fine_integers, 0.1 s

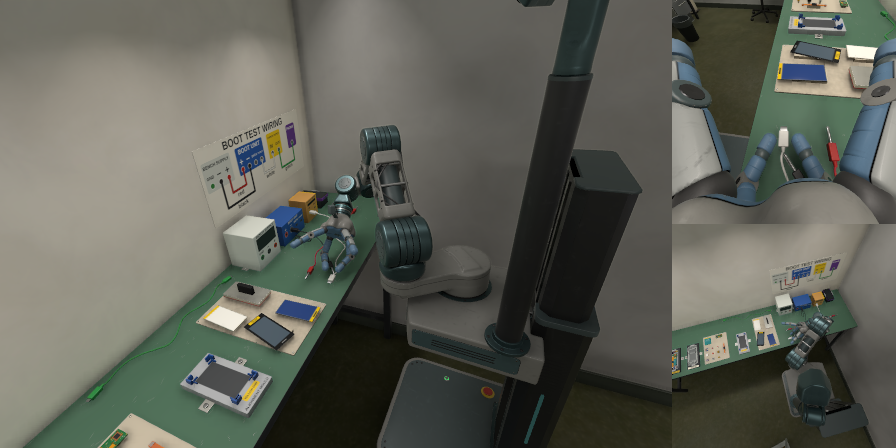R 418 71 56, -12 81 -58, 76 -30 -58, 136, tips 0 -126 136, 126 0 136, 0 28 157, -28 0 158. Base. Camera 7 752 635, 42 -76 -49, -89 -44 -9
41813,7069,5616,-19755,-9847,-3607,13559,0,-12618,13592,12570,0,13598,0,2841,15731,-2837,0,15771,0,0,0

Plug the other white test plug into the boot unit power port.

41594,7394,5299,-19582,-10033,-3516,13564,0,-12597,13611,12566,0,13619,0,2850,15726,-2845,0,15767,19,0,4
